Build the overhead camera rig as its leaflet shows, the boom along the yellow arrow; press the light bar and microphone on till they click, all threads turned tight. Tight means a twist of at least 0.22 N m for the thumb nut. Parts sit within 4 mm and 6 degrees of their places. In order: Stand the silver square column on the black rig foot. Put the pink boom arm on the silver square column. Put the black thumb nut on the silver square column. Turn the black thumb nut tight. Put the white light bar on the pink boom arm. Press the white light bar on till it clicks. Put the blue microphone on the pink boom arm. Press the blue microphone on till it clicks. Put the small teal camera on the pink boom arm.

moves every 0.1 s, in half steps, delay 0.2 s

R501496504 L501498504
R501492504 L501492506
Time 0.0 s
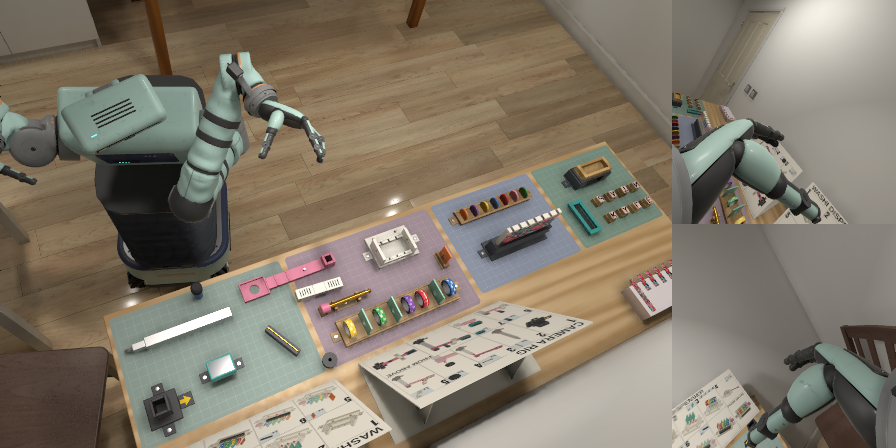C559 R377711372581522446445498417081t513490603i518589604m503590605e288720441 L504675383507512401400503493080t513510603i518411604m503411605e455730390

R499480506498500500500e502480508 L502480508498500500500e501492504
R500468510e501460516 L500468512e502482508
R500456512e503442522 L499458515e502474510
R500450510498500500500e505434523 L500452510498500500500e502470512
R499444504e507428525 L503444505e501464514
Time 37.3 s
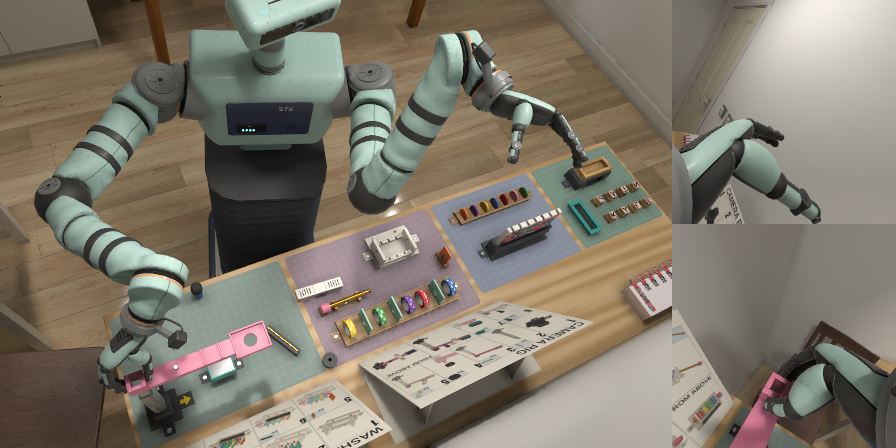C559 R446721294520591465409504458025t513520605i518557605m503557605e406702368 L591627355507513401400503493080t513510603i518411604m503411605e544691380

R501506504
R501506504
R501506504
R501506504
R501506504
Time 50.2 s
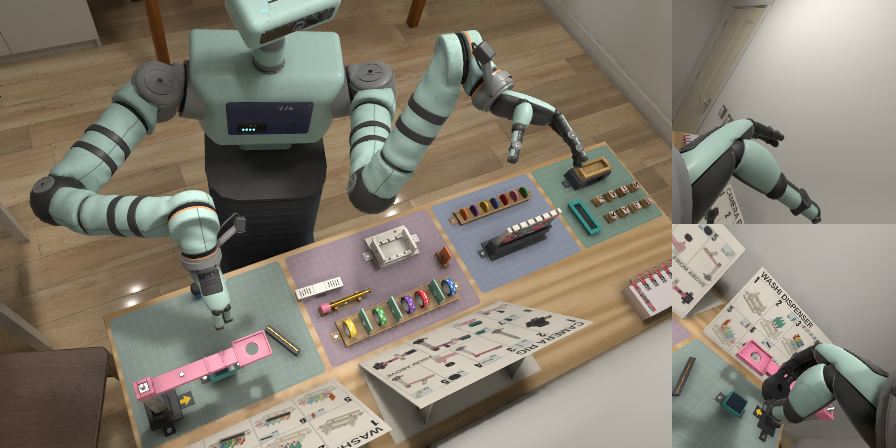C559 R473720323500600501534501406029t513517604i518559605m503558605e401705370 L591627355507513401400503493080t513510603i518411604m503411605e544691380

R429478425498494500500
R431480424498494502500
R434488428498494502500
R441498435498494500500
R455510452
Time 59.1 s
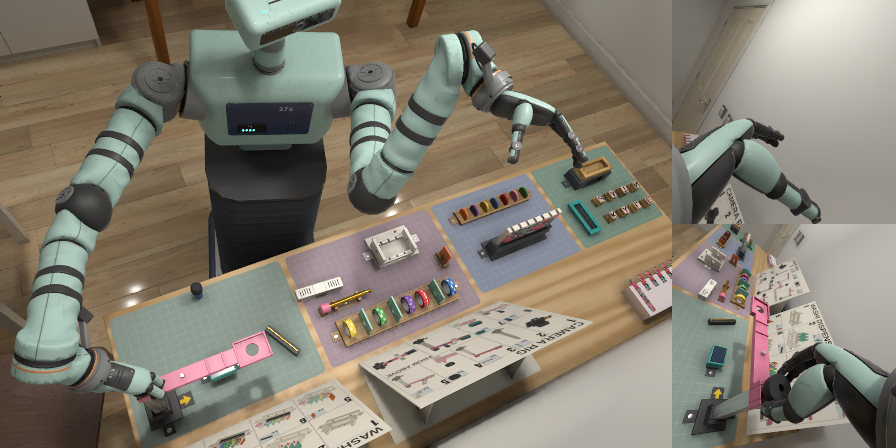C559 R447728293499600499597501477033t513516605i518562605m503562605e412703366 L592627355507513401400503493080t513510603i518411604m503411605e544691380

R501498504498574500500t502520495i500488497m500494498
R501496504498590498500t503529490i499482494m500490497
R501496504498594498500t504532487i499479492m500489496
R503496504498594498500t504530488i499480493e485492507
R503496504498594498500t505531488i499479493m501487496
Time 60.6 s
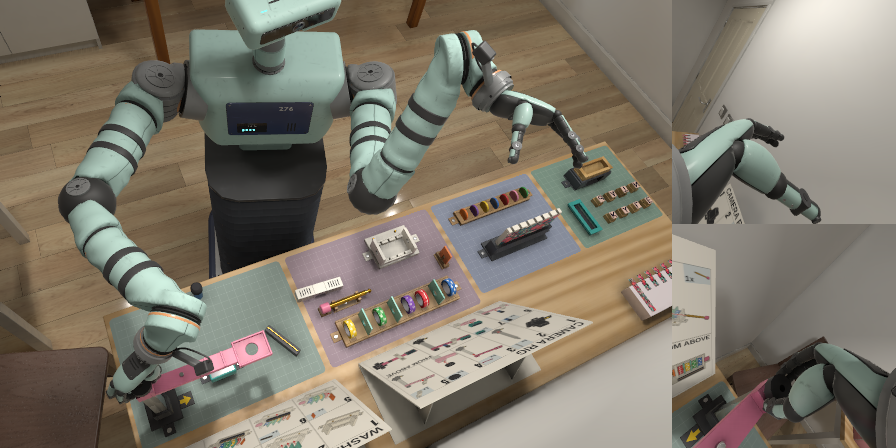C559 R447728293499600499410499456029t513518604i518559605m503560605e428693364 L591627355507513401400503493080t513510603i518411604m503411605e544691380

Rt503521494i499486496
Rt503521494i499485496m501492498
Rt503518495i500487497m501493498
hold
Rt502518495i499488497
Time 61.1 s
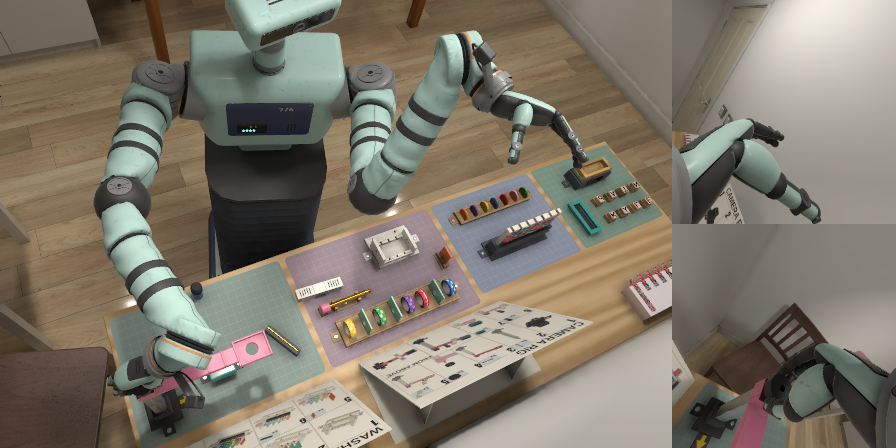C559 R447728293498600499402498482029t513519604i517559605m503560605e434691364 L591627355507513401400503493080t513510603i518411604m503411605e543691380

R502496508t501515496i499489497m500494498
Rt501514497i499490497
Rt501516496i499489497
Rt502518496i499487497m501493498
Rt502521494i499485496m501492498
Rt501517496i499488497m501493498
R500494508500492500500t500506499i499495499m500497499
R500492510500480500500t500499500i500501500m499500500e472490502
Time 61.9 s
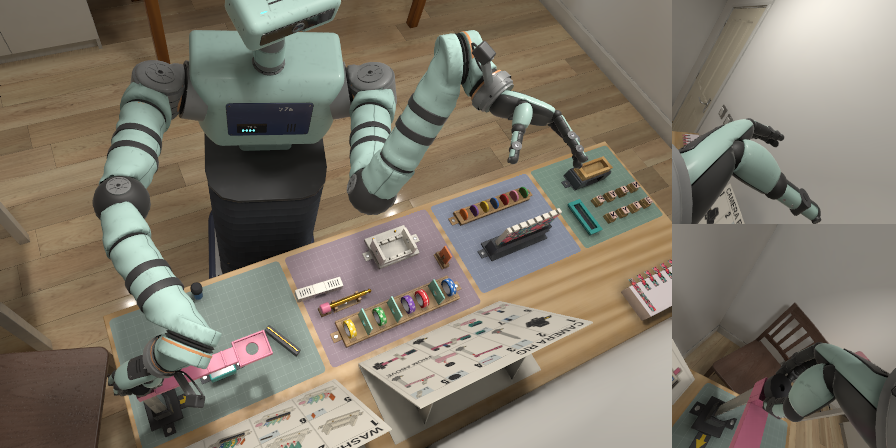C559 R447728294498600499402498481028t513519604i518560605m503560605e434691364 L591627355507513401400503493080t513510603i518411604m503411605e543691380

R500494508502450500500t500499500i500501500m500501500e438492507
R500494508502418500500t499498500i500501500m500502500e408512509
R499494506502402500500t499497500i500501500m500502500e401532515
R499496504502400500500t499496500i500502500m500504500
R500498502502400500500m500503500
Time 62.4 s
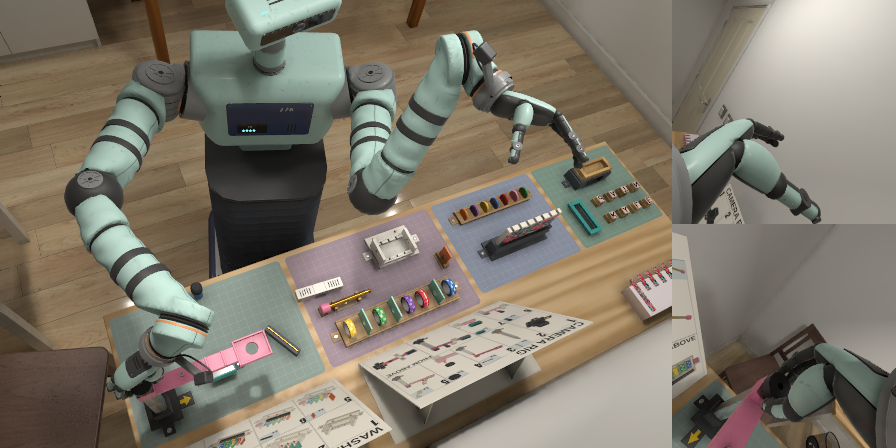C559 R447727295498600499421498439033t514517605i518564606m503562605e414692366 L592627356507512401400503493080t513510603i518411604m503411605e543691380

R500498502502400500500i500501500
R500496502502400500500
R500496502502400500500
R498498502502400500500
R498500502502400500500
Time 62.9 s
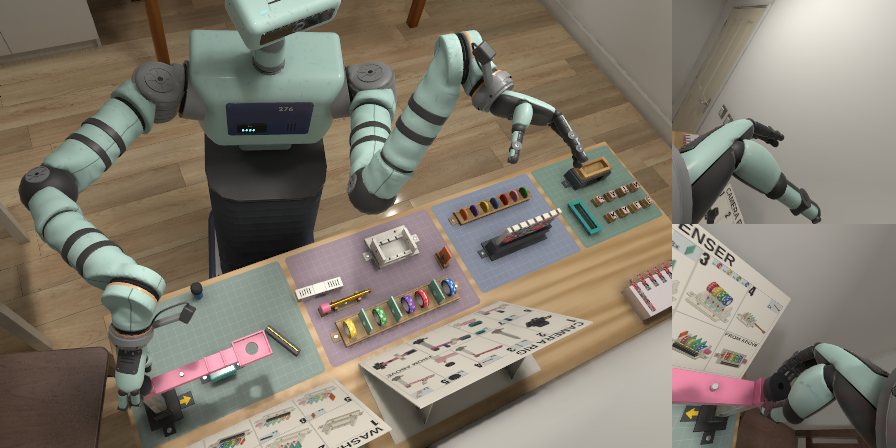C559 R447727295498600500505500400040t513514605i518566606m503566606e397700373 L592627355507513401400503493080t513510603i518411604m503411605e544691380

R500500502502400500500m501500500
R502498502504400499500
R502498502502398500500
R502498502500402500500
R503496504500438502500
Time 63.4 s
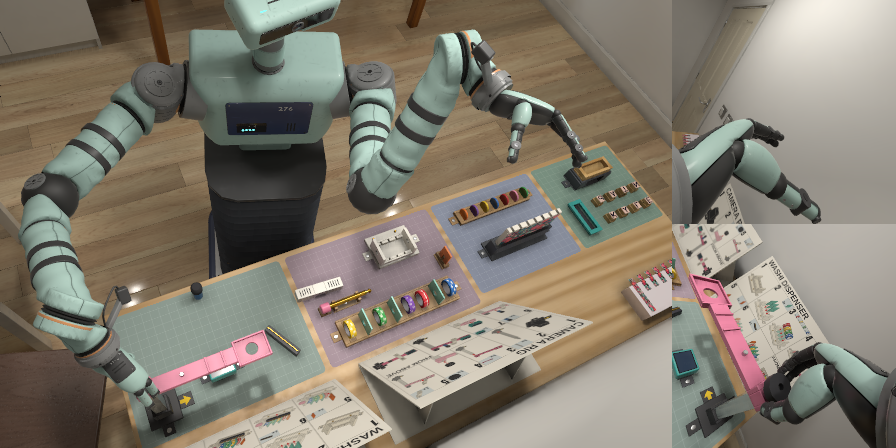C559 R447727295498600500584501446040t513513605i518566606m504566606e404705369 L591627355507513401400503493080t513510603i518411604m503411605e544691380

R504496507500478502500
hold
hold
hold
hold
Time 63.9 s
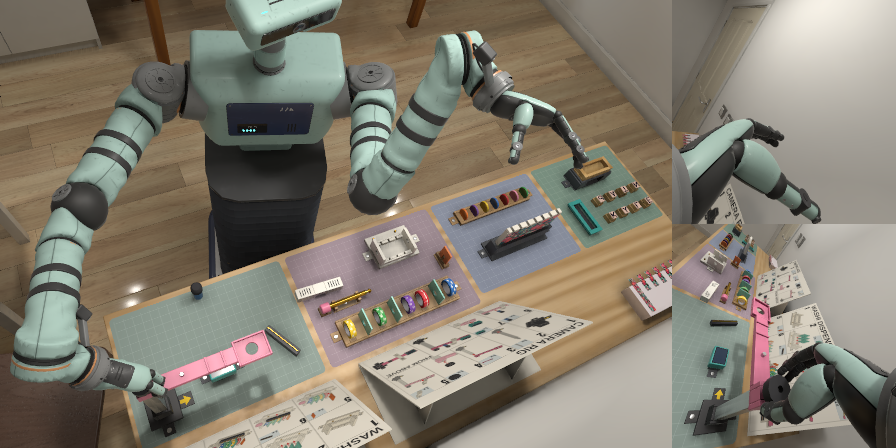C559 R447727295499600499598501481040t513513605i518566606m504566606e413702366 L592627355507513401400503493080t513510603i518411604m503411605e544691380

R502498502
R502498502
hold
hold
R501498504500504500500t499502500i500497500m500497500
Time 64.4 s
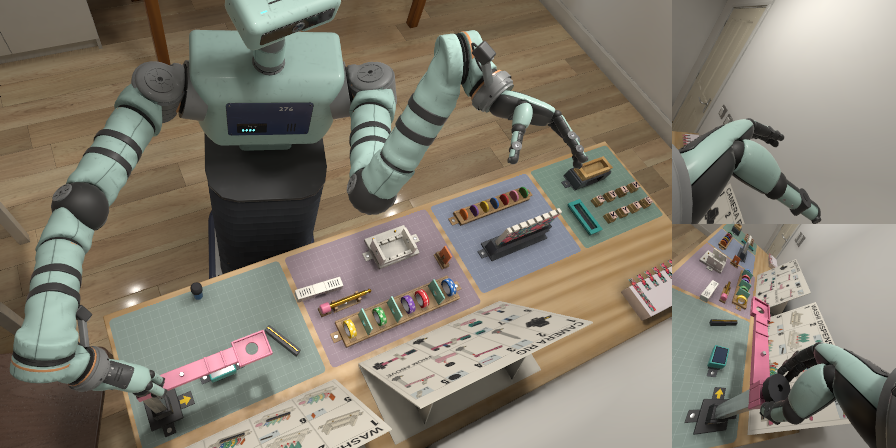C559 R447727294499600499598501481040t513513605i518566606m504566606e413701366 L592627355507513401400503493080t513510603i518411604m503411605e544691380

R501498504500512500500t499505500i500494500m500495500
R501496504500526500500m500495500
R501496504498542500500t500505500i500495500m500495500
R499496504498566500500t501506499i499495499m500498499
R499496506498586498500t503519495i499487496m500495498
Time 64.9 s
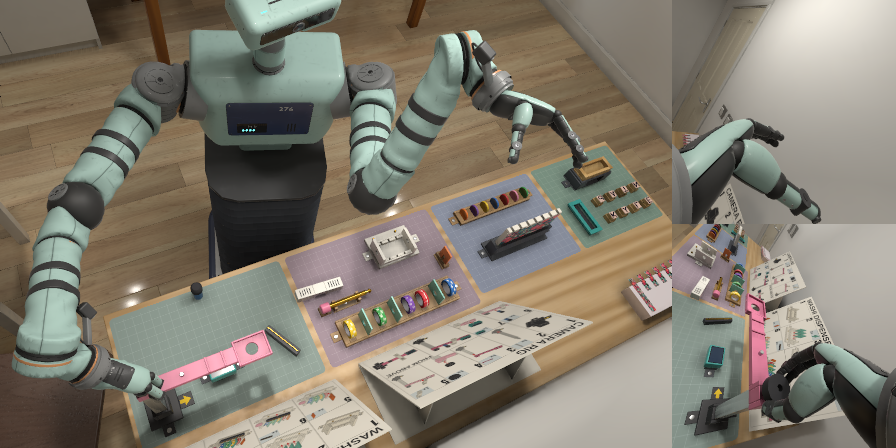C559 R447727294498600500594502466032t512516605i518561606m504561606e407704368 L591627355507513401400503493080t513510603i518411604m503411605e544691380

R501496506497594496500t505530489i499480493m500491496
R503496504498594498500
R503496504498594498500i499479493m500490497
R503496504498594498500t504526491i499480494m500491498
R503496504498596498500t504525492i499482495m500492498
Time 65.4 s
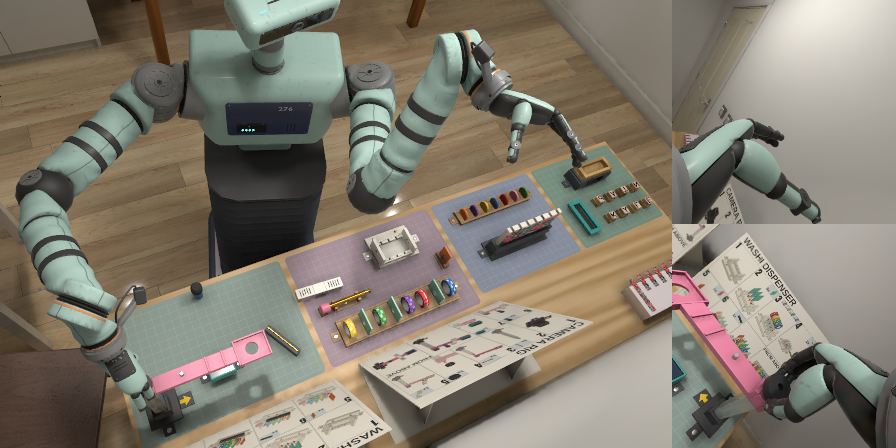C559 R447728294498600500540500408028t511519604i518560605m503559604e395701373 L591627355507512401400503493080t513510603i518411604m503411605e544691380

R502496502498596498500t504522494i499484496m500493498
R502496502500596500500t505517496i498487497m500495499
R502496502500596500500t505513497i498489497m501496499
R503496504498596502500t504510498i499491498m501497499
R503496504500596502500t503509498i500492498m500498499
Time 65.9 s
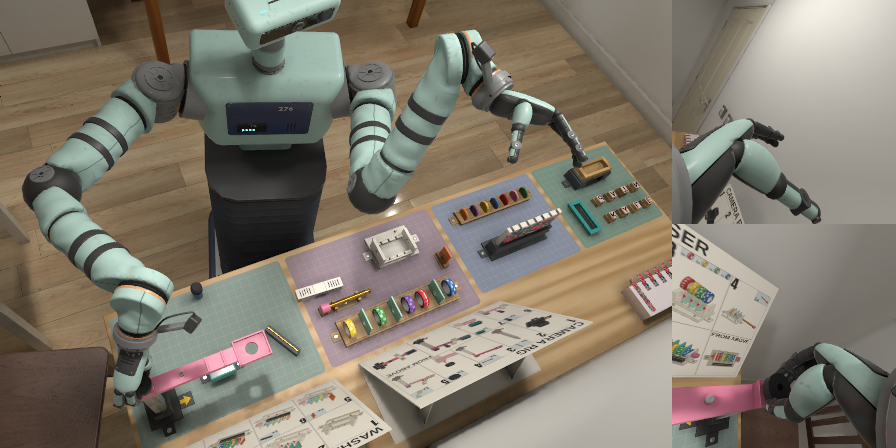C559 R447728294500600499452499412028t511519604i518560606m503559605e408694368 L591627355507512401400503493080t513510603i518411604m503411605e544691380

R503496504500596502500t502513497i500489498m500497499
R503494504498588502500t503519496i499486497m500495499
R503494505498556502500t503523493i499484495m500494498
Ri499483495m500493498
Rt504521494i499484495m500494498
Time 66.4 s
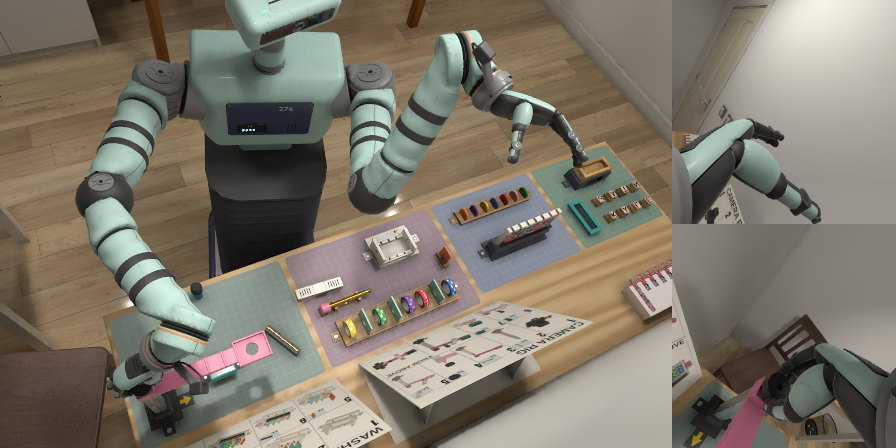C559 R447727294499600499403498478028t512519604i518560606m503559605e433690364 L592627355507513401400503493080t513510603i518411604m503411605e543691380

Rt504519495i499485496
Rt503518495i499486496
Rt503517496i499487497m500495499
R499494506t503515496i499488497m500496499
Rt503514497
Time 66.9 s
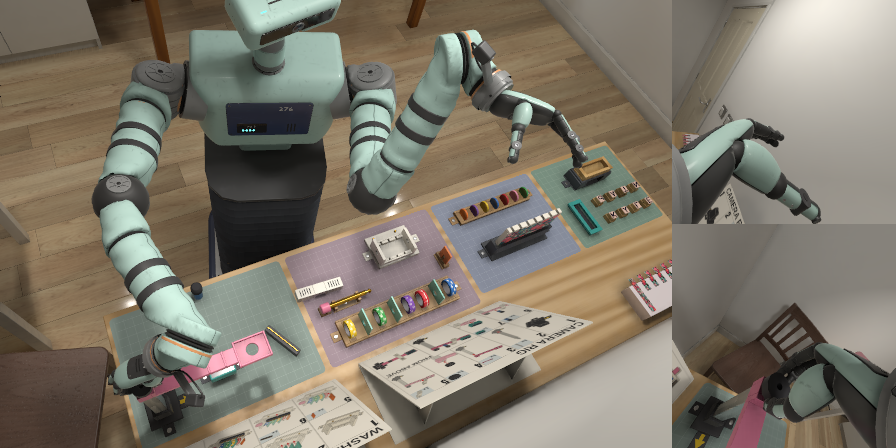C559 R447727294498600499402498481028t513519604i519560606m503559605e434690364 L592627355507513401400503493080t513510603i518411604m503411605e543691380

Rt502513497i499489497
hold
Rm501497499
Rt502515497i499488497m501496499
R499494506500496500500t501508499i499494499m500498500
R499494506500488500500t500500499i500500501m499500500
R501496506500464500500t500499500i500501500m499501500
R499496506502428500500t500498500i500501500m500502500
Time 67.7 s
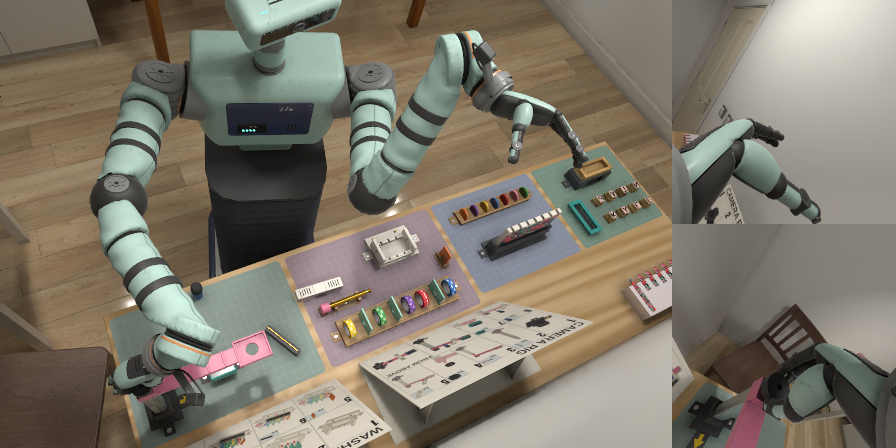C559 R447727294498600499403498477030t513518605i518561606m503559606e431689364 L592627355507513401400503493080t513510603i518411604m503411605e543691380

R499496506502406500500t500498500i500501499m500502499
R499496504502400500500t500497500i500501500m500503500
R500498502502400500500t500497500i500502499m500505500
R502498502502400500500
R501498504502400500500i500501499
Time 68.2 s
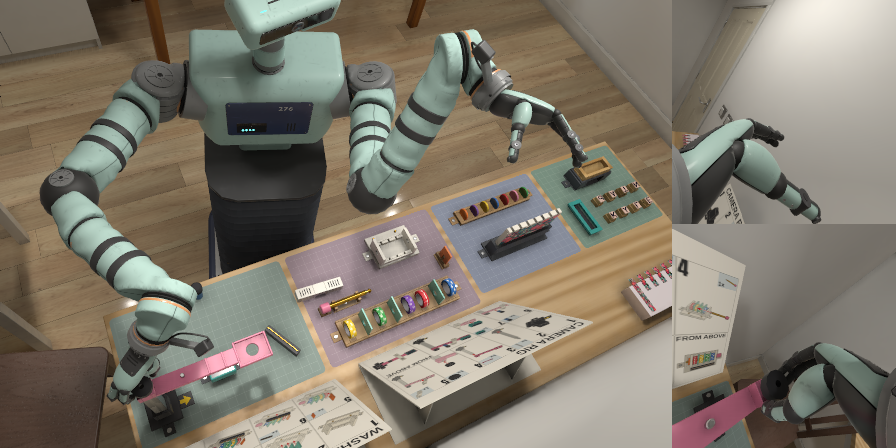C559 R447727295498600499451499413037t513514604i518566606m503563605e407695368 L591627355507512401400503493080t513510603i518411604m503411605e544691380

R499496504502400500500
R498498502502400500500i500499500
R500498502502400498500
R500498502504400497500
R500498502504400499500
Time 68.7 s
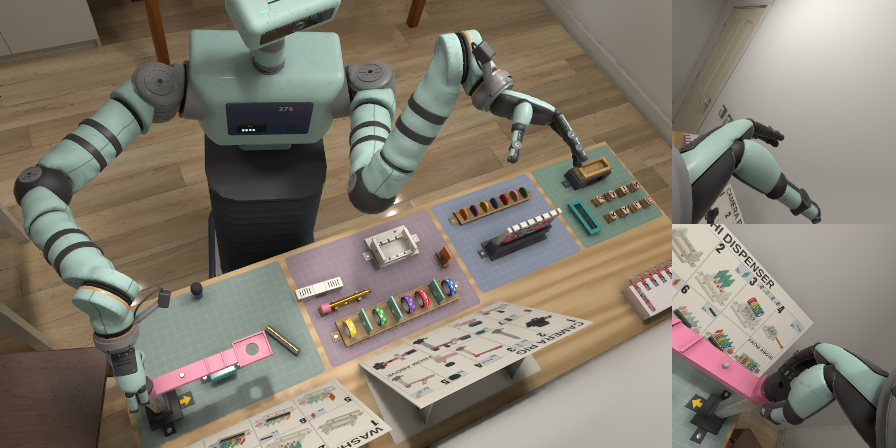C559 R447727295498600499543500410040t513513604i518566605m503566605e395703373 L591627356507512401400503493080t513510603i518411604m503411605e544691380

R502498502502400500500
R502498502500400502500
R503498504500422502500
R505496505500462500500
hold
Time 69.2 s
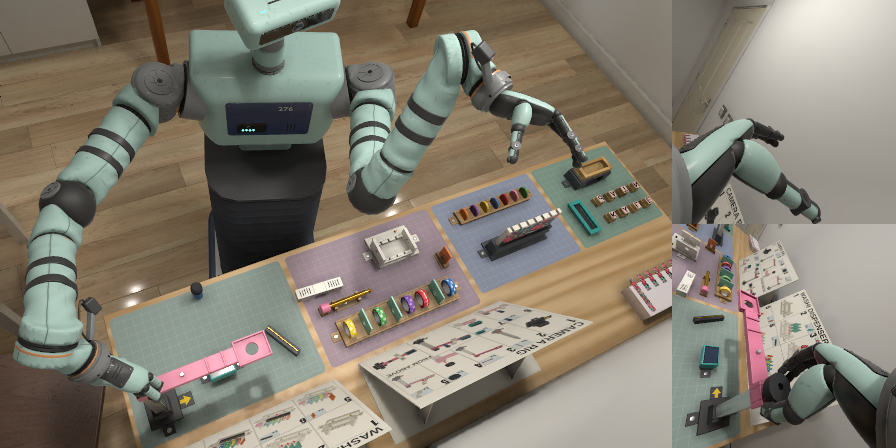C559 R447727294499600499597501477040t513513604i518566605m503566605e411702366 L591627355507513401400503493080t513510603i518411604m503411605e544691380

hold
hold
hold
R501498504
R500498502
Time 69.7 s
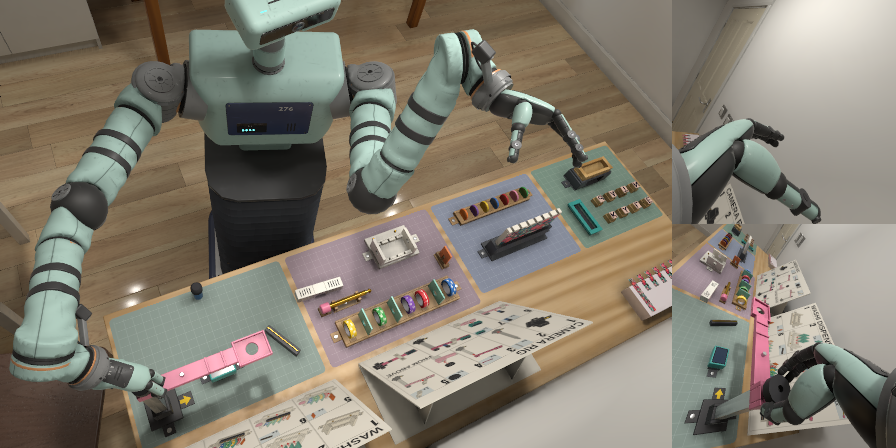C559 R447727294499600499598501481040t513513604i518566605m503566605e413701366 L591627355507512401400503493080t513510603i518411604m503411605e544691380

hold
hold
hold
R501498506500506500500t500505500i500495500m501495500
R501498504500512500500
R501496504500526500500t500505500m500495500
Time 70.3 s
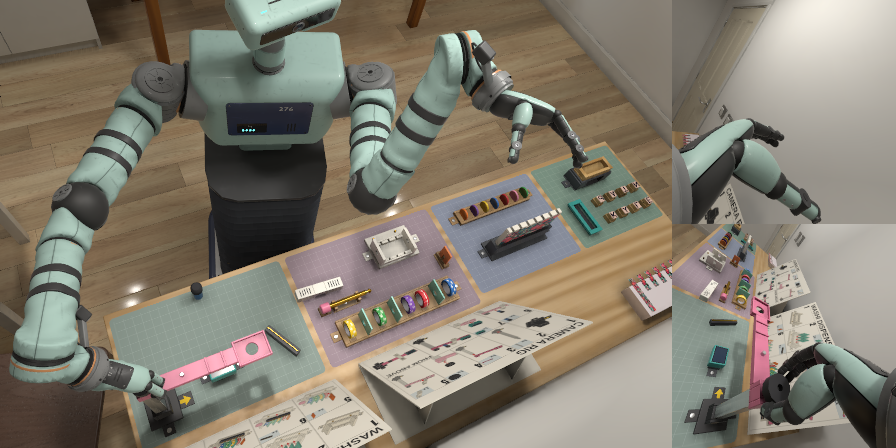C559 R447727294499600499598501480040t513513604i518566605m503566605e412702366 L591627355507513401400503493080t513510603i518411604m503411605e544691380

R501496506500542500500t500504500m500496500
R499496504498566500500t501506499i500497499m500498499
R501496504498584498500t503519495i499488497m500494498
R501498506498592498500t504530489i499480494m500490496
R501498504498596498500t504532487i499479493m500489496
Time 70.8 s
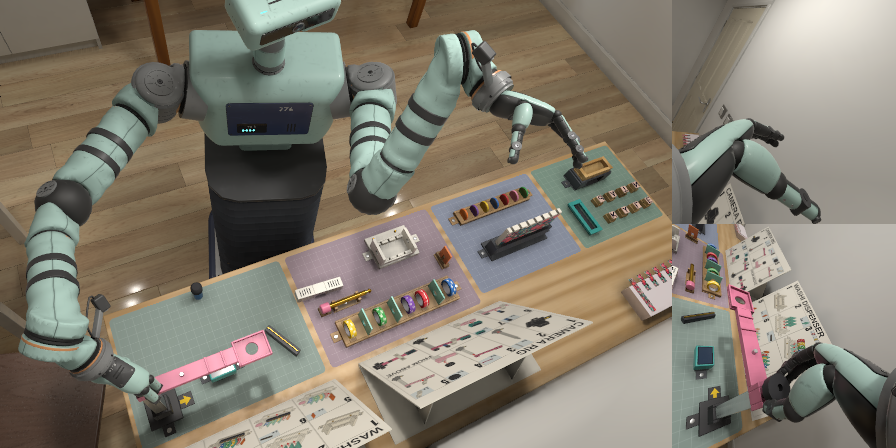C559 R447727294497600500581502441031t512518604i518561605m504560605e399705371 L591627355507513401400503493080t513510603i518411604m503411605e544691380

R503496504498596498500t505532487i499477493m501487496
R505496503498594498500m501488496
R502496502498594498500t505529489i499478494
R502496502498596498500t504525491i499482495m500490497
R503496504500596500500t504521494i498486496m500492498
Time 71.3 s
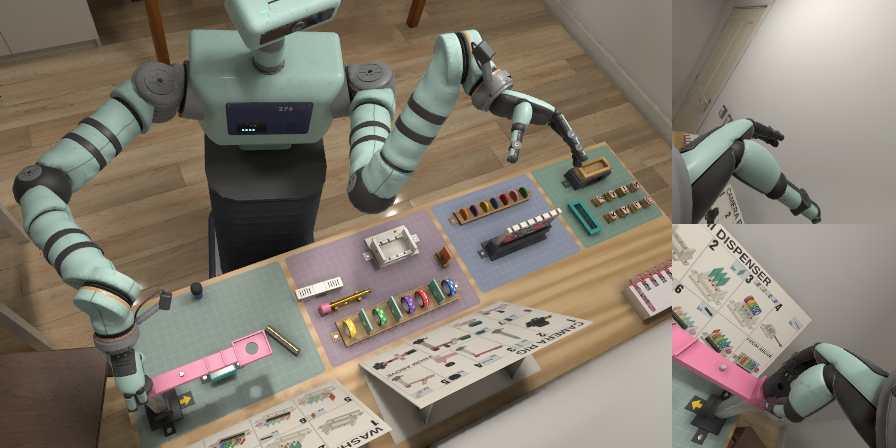C559 R447727294498600499504499400028t512520604i518560605m504560605e398698372 L591627355507512401400503493080t513510603i518411604m503411605e544691380

R503496504500596500500t503516496i498489497m500494498
R502496502498596500500t503512497i499491498m500495499
R500496502498596500500t502510498i500493499m500496499
R501496504500596502500
R503496505500588502500t502516496i499489497m500495498
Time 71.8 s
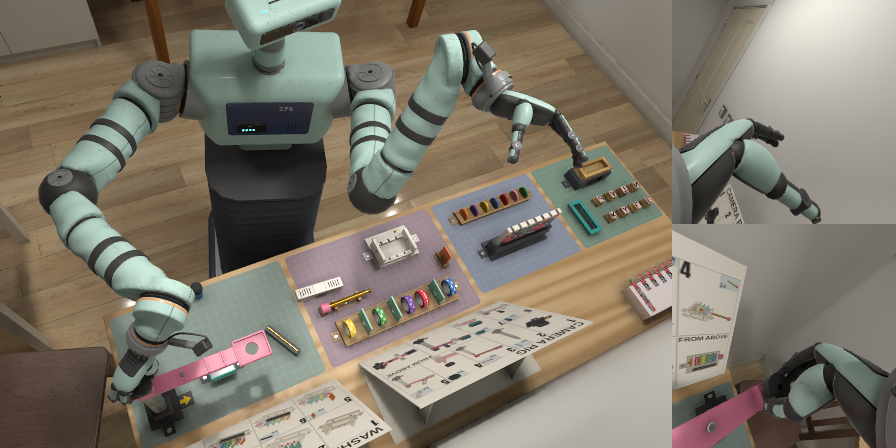C559 R447727294499600499424499435029t513519604i518561605m503559605e418692366 L592627355507513401400503493080t513510603i518411604m503411605e544691380

R503496505498554500500t503521494i499486496m500493498
R501496506500520500500t503523494i499485496
Rt503524493i499484496m500492498
hold
Rt503523493i499485496
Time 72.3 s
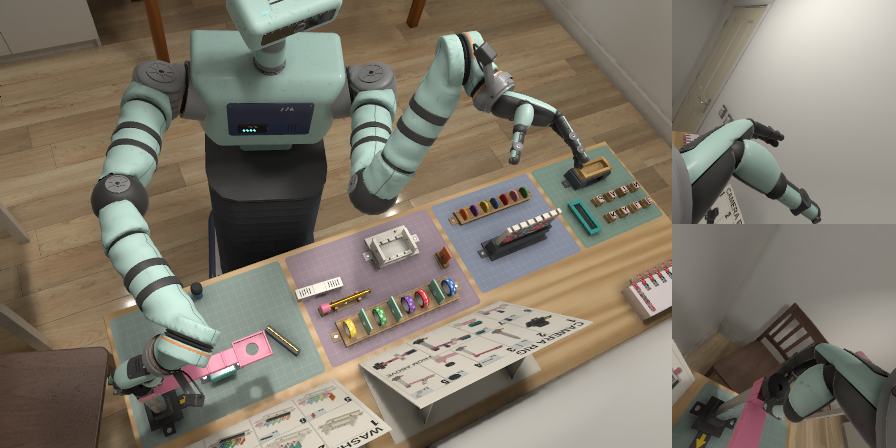C559 R447727294499600499402499482028t513519604i518560605m503559605e433690364 L592627355507513401400503493080t513510603i518411604m503411605e543691380

Rt503521494i499486496m501493498
R499496506500496500500t501511498i500493499m501497499
R499496506500486500500t500501500i501500500m500499500
R499498504500462500500t500499500i500501500m500501500
R499498504502430500500t499499500i500501500m500502500
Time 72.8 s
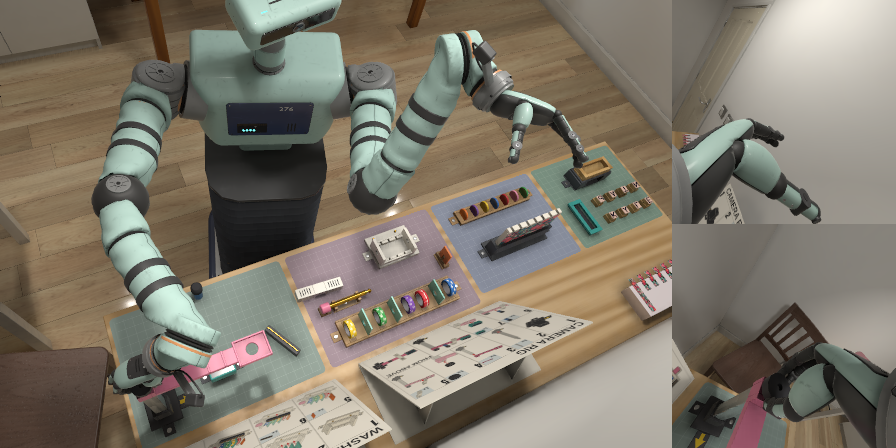C559 R447727294499600499402498479029t513519605i518561605m503559605e431690364 L592627355507513401400503493080t513510603i518411604m503411605e544691380

R499498504502408500500t499498500i500502500m500502500
R499498504502400500500t499497500i500502500m500503500e408522517
R500498502502400500500t500496500i500503500m500505500
R500496502500400500500t500497500m500504500
R501496504502398500500
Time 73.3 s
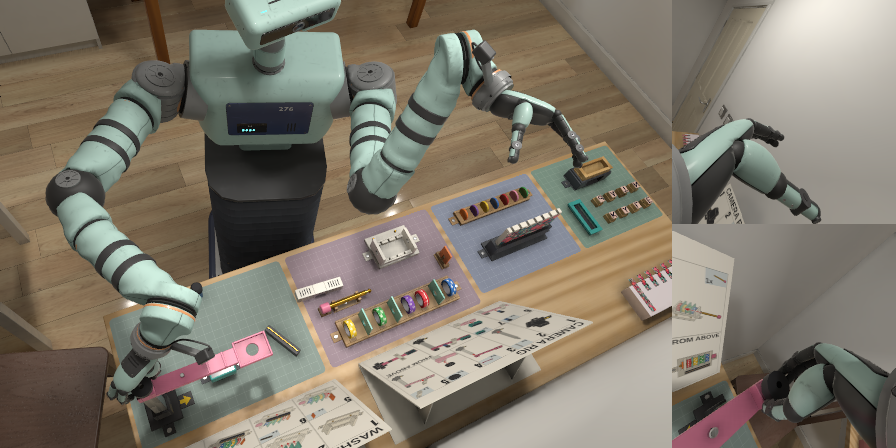C559 R447728294498600500443499418036t513515605i518565606m503562606e407694368 L591627355507513401400503493080t513510603i518411604m503411605e544691380

R501496504502398500500i500499500
R498498502502400500500
R498498500502400498500
R500498500504400497500
R500498502504400499500
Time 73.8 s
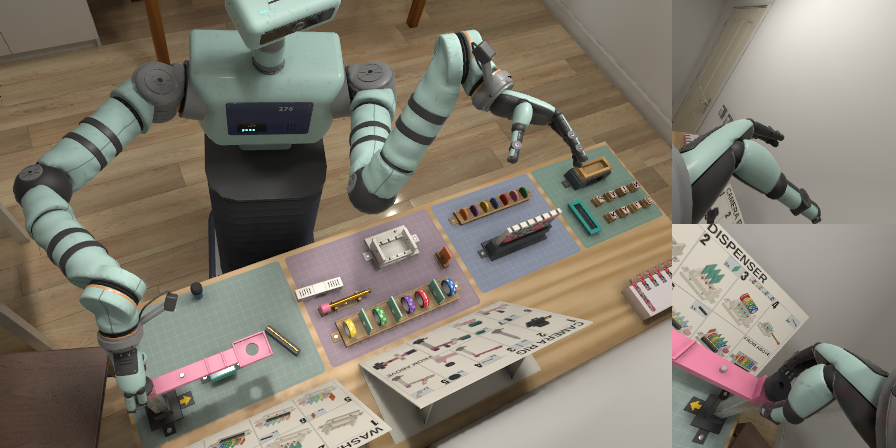C559 R447727295497600499535500406040t513513605i518566606m503566606e395702373 L591627355507512401400503493080t513510603i518411604m503411605e544691380

R502498502502400500500
R502496502500400500500
R503496504500422500500
R505498505500462502500
hold
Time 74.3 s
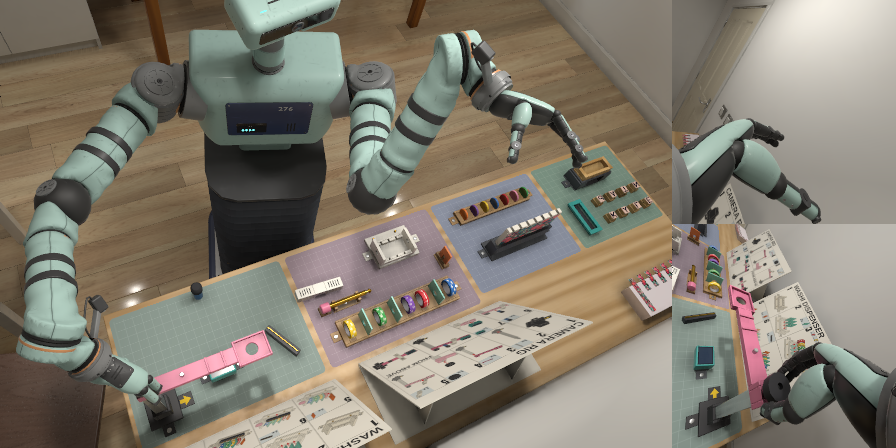C559 R447727294499600499596501472040t513513605i518565606m503566606e411702366 L591627355507513401400503493080t513510603i518411604m503411605e544691380

R499496506
hold
R499498504500504500500t500505500i500494500m501494500
R501496504500508500500
R501496504500520500500t500505500i500494500m500494500
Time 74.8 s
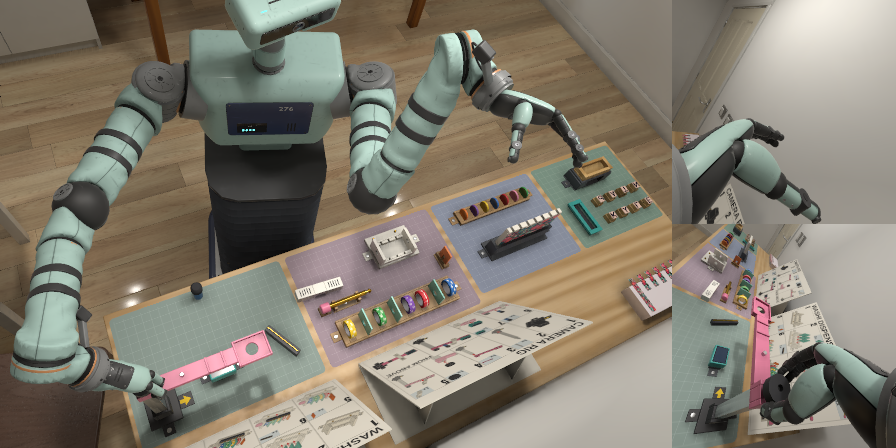C559 R447727294498600499598501481040t513513605i518565606m503566606e413701366 L591627356507512401400503493080t513510603i518411604m503411605e543691380

R501496506498534500500t500501500i500498500m500499500
R501496506498552500500t501513497i500491498m500496498
R499496504498576498500t503526492i499483495m500492497
R499496504498592498500t504531489i499480493m500490496
R501496504498596498500t504528490m500491497
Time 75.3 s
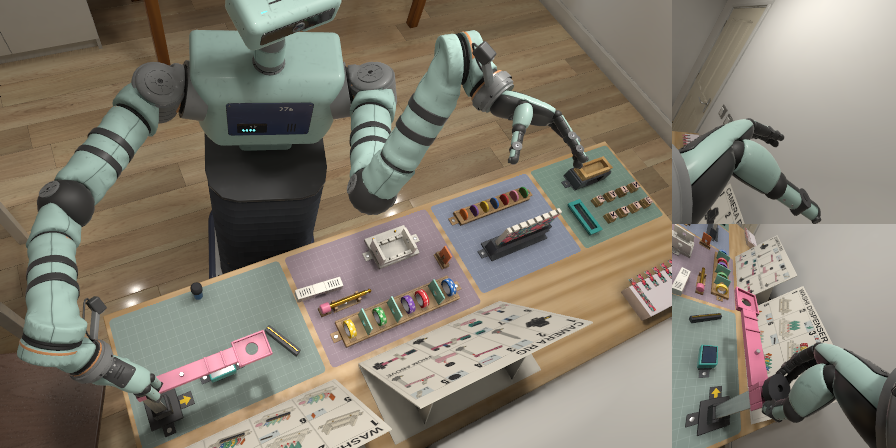C559 R447728294497600499586502449030t512518604i518560606m504560605e400704371 L591627355507513401400503493080t513510603i518411604m503411605e544691380

R503496504497594496500t504527491m500490497
R505496503498594498500t504525492i499482494m501491497
R502496502498596498500t504522494i499484496m501492498
R502496502498596498500t504518495i499487496m501494498
R502496502498596500500t504515497i499489498m500495499
